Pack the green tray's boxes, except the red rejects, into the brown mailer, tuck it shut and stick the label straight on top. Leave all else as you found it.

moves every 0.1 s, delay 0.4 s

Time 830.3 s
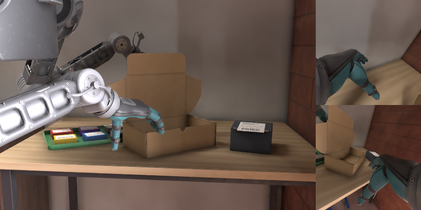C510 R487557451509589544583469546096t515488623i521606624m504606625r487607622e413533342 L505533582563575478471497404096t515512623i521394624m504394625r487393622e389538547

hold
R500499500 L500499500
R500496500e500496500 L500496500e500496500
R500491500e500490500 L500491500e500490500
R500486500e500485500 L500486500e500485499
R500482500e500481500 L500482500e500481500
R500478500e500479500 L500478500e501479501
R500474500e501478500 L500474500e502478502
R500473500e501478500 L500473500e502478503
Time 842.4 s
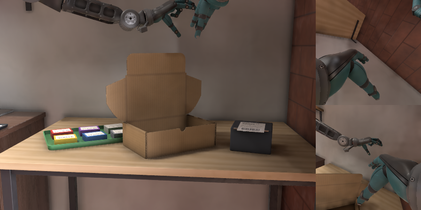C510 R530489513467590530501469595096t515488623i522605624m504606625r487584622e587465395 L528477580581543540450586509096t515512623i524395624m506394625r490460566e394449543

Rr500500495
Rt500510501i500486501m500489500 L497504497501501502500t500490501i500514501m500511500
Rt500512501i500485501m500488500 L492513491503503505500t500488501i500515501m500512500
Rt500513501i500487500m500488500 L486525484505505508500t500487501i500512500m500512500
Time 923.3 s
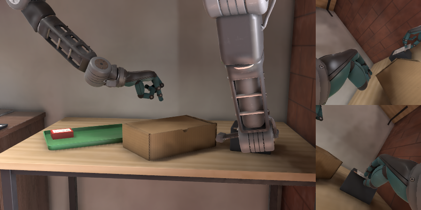C510 R568561485520562576520421558006t515536625i524557626m506558626r490540566e533477391 L502544526557579524425561474000t521456580i518453624m506456574r490460566e394460530

Rt500510497i498495498r500500498
Ri498494497m500494497r500500497
Ri498493497m500494497r500500497
R500501500t501507497i499492497m500493497r500500497
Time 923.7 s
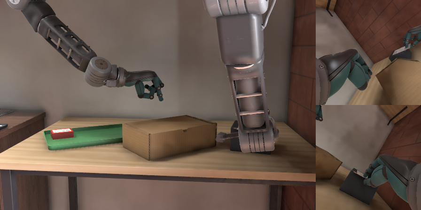C510 R568561485520561576520421558003t515538625i524555626m506557626r490540566e533477391 L503544526557579524425561474000t521456580i518453624m506456574r490460566e394460530

Rt501508497
Rt501509497i498491497m499492497r500501498
Rt501509497r500501498
Rt501511496i497491496m499492496r500501498
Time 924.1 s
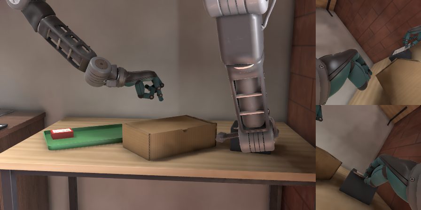C510 R568560485520561577520421558000t515540624i524555626m507556626r490540562e533477391 L503544526557579524425561474000t521456580i518453624m506456574r490460566e394460530

R500501499
R500494499t502513495i498490496m499491495r500501498
R500485498e500492485
R500478497t502513495i498490496r500501498e502489478
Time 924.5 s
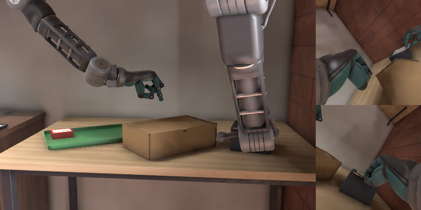C510 R568560486520561577520421558000t515541624i524554626m506556626r490541560e533477391 L503544526557579524425561474000t521456580i518453624m506456574r490460566e394460530

R499474496m500493497r500501498e500487476
R498464497
R494456496501499500500m500494497
R480462499500493500500
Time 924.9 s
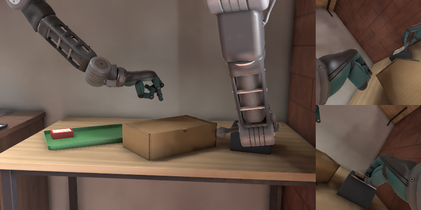C510 R568554485520562576520421559000t515542623i523552625m505553624r490542557e533475385 L503544525557579524425561474000t521456580i518453624m506456574r490460566e394459530

R465474507500487500500
R455486515501482500500
R452492517501480500500
R454496517500480500500
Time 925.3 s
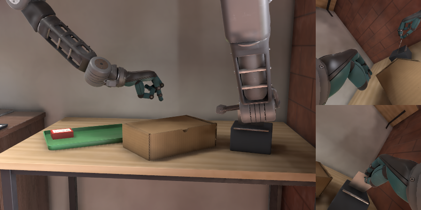C510 R562539484515562577517422560000t515542623i523552625m506553624r490543556e531467374 L503544525557579524425561474000t521456580i518453624m506456574r490460566e394459530

R456498516500480500500
R459499516500480500500
R462500515500479500500
R465501515500479500500
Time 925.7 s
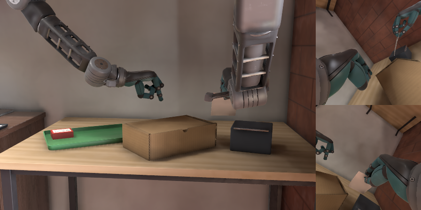C510 R542535491495562578500422562000t515542623i523552625m506553624r490543556e539466372 L503544526557579524425561474000t521456580i518453624m506456574r490460566e394459530

R467502515500480500500
R467501516500480500500
R468501515500480500500
R472501513500482500500
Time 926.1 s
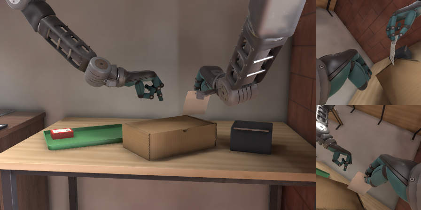C510 R528535496476562575485422560000t515542623i523552625m506553624r490543556e552470377 L503544526557579524425561474000t521456580i518453624m506456574r490460566e394460530

R477501511500485500500
R486501506500490501500
R494500503
R499500500500499500500
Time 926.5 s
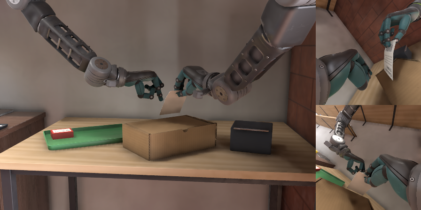C510 R514536502457562566469421554000t515542623i523552625m506553624r490543556e563474389 L503544526557579524425561474000t521456580i518453624m506456574r490460566e394460530

hold
R501502501
R503512502
R506523503 L500501497
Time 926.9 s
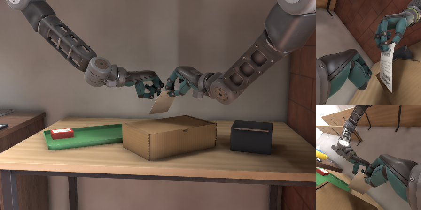C510 R510536503451562562465421551000t515542623i523552625m506553624r490543556e566475393 L503544526557579524425561474000t521456580i518453624m506456574r490460566e394460530

R509531498 L500505486
R511533491500501500500 L501511473
R509528488 L504518471
R506519491 L507521479
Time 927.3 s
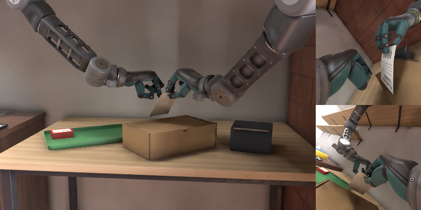C510 R512541504451562562465421551000t515542623i523552625m506553624r490543556e564477396 L503544525557579524425561474000t521456580i518453624m506456574r490460566e394460529

R504509497 L506523491
R502504498 L503524496
L500524498
Rt501509497i499493498m500496498 L500521500e514509499
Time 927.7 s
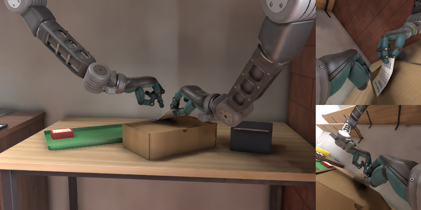C510 R515552500452561562466421551000t515542623i523552625m506553624r490543556e561479399 L504551515557579524426562474000t521456580i518453624m506456574r490460566e397465524

R500500501t500503499i500498499m500499499 L500513500
R500501501t500499500i500501500m500501500
Rt500497500i500503500m500503500 L500507501i499501500
R500501499t500495500i500505500m500505500
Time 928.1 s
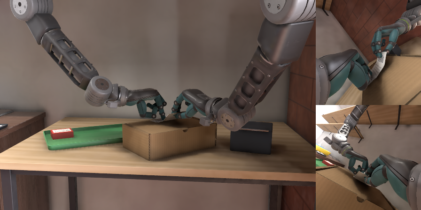C510 R516553500452561562466421551000t515542623i523552625m506553624r490543556e561479400 L505559515557578524426562474000t521456580i518452625m506456574r490460566e403470521

R504500494t500487501i500512500m500510501r500498504
R508500489t501486501i500510500m500509501r500497506 Li500502499
R511499485t501487500r500497507
R511497483t500497500r500499506
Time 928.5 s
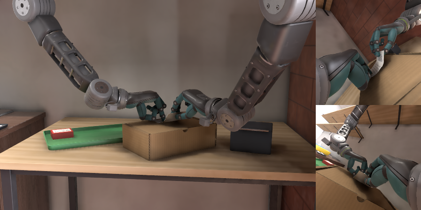C510 R516553500452561562466421551002t514539623i524555625m506556624r490543556e561479400 L505559514557578524426562474000t521456580i517451625m506456574r490460566e403470522

R510491484t500502500m500501500 Li500504499
R509484485
R508480487
R507480489
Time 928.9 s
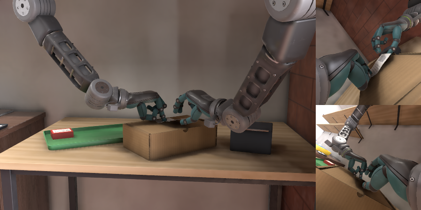C510 R519553495452562562465421551025t515525624i524565625m506565625r490540564e563477396 L505559515557578524426562474000t521456580i517451625m506456574r490460566e403470522

R504487494 Li501506498
R502494498
hold
Li501507498
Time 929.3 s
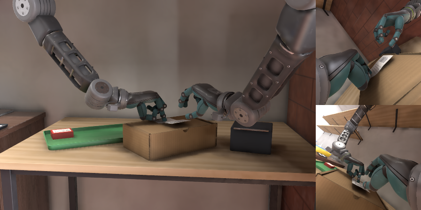C510 R523545489452562562465421551022t515528624i524565625m506565625r490540565e568472388 L505559514557578524426562474000t521456580i517449625m506456574r490460566e403470522

hold
Rr500500501 L500505503i501508497
L499504506499499501500
L499503509
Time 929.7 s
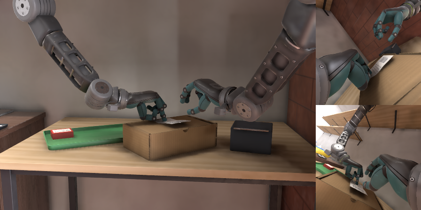C510 R523544489452562562466421551022t515528624i524565625m506565625r490540565e568471387 L505559515557578524426562474000t521456580i517450625m506456574r490460566e403470522

R499500500 L498502511500499501500
L498501512501498501500
R499499500t500494500i500507500m500507500 L500501511i500501500
R498494498t500486500i500514500m500514500 L507502508500499501500
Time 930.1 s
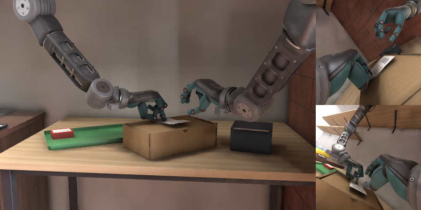C510 R523544489452562562466421551022t515528624i524565625m506565625r490540566e568472387 L506559516557578524426562473000t521456580i518454624m506456574r490460566e403470522

R496489498500501500500 L515503505
R497487499 L520504494i500498500
R499487500 L522504481
R500489500 L521504471i500500499
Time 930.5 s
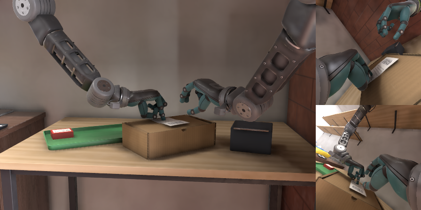C510 R522543489452561562466421551034t515522624i524572625m506572625r490540566e569471387 L506559519557579525426562472000t521457580i518457623m506456574r490460566e403470523

R499489500e500497494 L519504469
R499490501 L514505469
R499492500 L507505469
R499495499 L493505471i500501499e501502490
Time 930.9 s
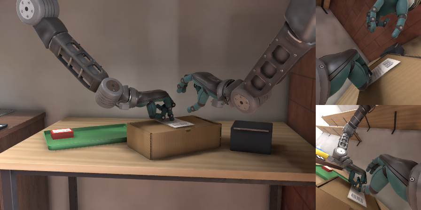C510 R521538489452562563466421551050t515514624i524579625m506579625r490540566e570469384 L514559514556578526427562472000t521457580i518455624m506456574r490460566e408474519

L480505477
L474504494i500501499
L472503512i500501499
L473503524i500500499
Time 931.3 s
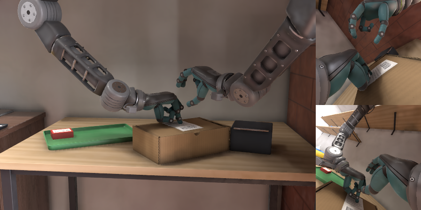C510 R521535489452561563466421551050t515514624i524579625m506579625r490540566e570468382 L517559503556578526427562472000t521457580i517454624m506456574r490460566e410476513

L476502529
L478502530i500499500
L479499530
L483487523i499498500e485484518
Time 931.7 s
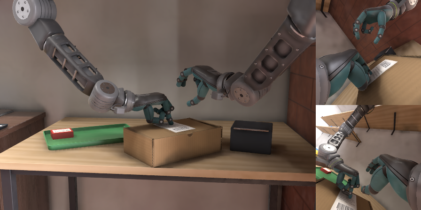C510 R521535489452561563466421551050t515514624i524579625m506579625r490540566e570468382 L508559505557579525427562472000t521456580i517452624m506456574r490460566e405473516

L488472514
L489458503i500498500
L484452495i500499500
L479450491
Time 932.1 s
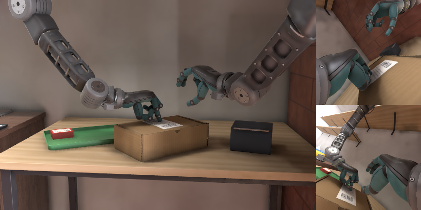C510 R521535489452561563466421551050t515514624i524579625m506579625r490540566e570468382 L499556516556579525426561472000t521456580i517454624m506456574r490460566e399468522

L479451491i500499500
L482458492i500499500
L486468493
L492482496i499497501
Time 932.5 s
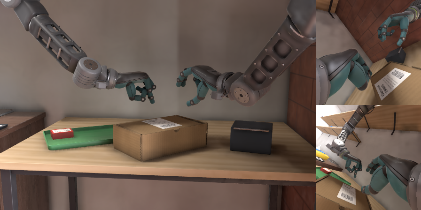C510 R521535489452561563466421551050t515514624i524579625m506579625r490540566e570468382 L494539515556579525426561472000t521456580i518455624m506456574r490460566e388456526

hold
Li500498501
hold
L500500500i500498501
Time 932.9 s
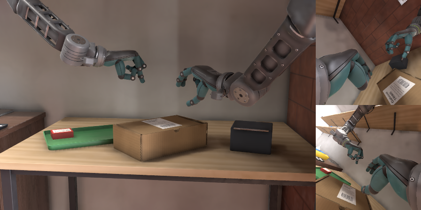C510 R521535489452561563466421551050t515514624i524579625m506579625r490540566e570468382 L488526512556579525426561472000t521457580i518455623m506456574r490460566e381446529

Lt500499507i499490503m500500504r500500501
Lt498507528i499472505m499496521r500502513
Lt496531542i501459503m498473543r499490538
Lt495550535i503455498m498448545r498453553
Lt496548515i504470496m499448527r498436540
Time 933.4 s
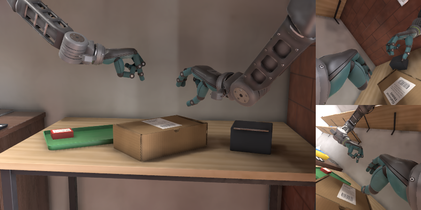C510 R521535489452561563466421551050t515514624i524579625m506579625r490540566e570468382 L488525512556579525426561472000t521456582i518451625m506457575r490460567e381446529

Lt499526501m500467508r499444515
Lt499512498i502491498m500484500r500478500
Lm500491500r500490498
Li500497499r500496499
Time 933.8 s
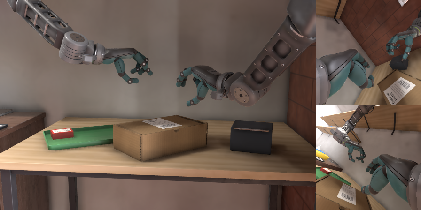C510 R521535489452561563466421551050t515514624i524579625m506579625r490540566e570468382 L488525512556579525426561472064t516493626i519408628m504421623r488436617e381446529

hold
hold
hold
hold
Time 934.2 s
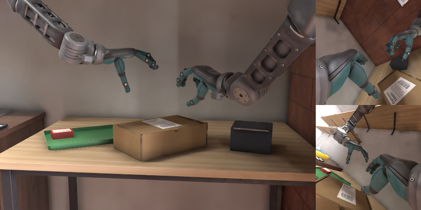C510 R521535489452561563466421551050t515514624i524579625m506579625r490540566e570468382 L488525512556579525426561472096t515512623i521395624m504395626r488396622e381446529

hold
hold
hold
hold
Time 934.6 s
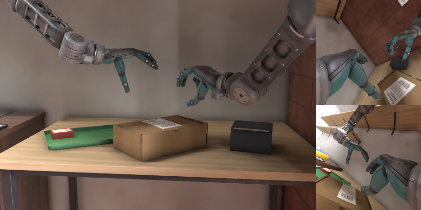C510 R521535489452561563466421551050t515514624i524579625m506579625r490540566e570468382 L488525512556579525426561472096t515512623i521397625m504394626r488393621e381446529

hold
hold
hold
hold
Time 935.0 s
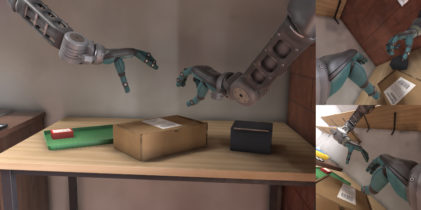C510 R521535489452561563466421551050t515514624i524579625m506579625r490540566e570468382 L488525512556579525426561472096t515512623i521397625m504394626r488393621e381446529

done
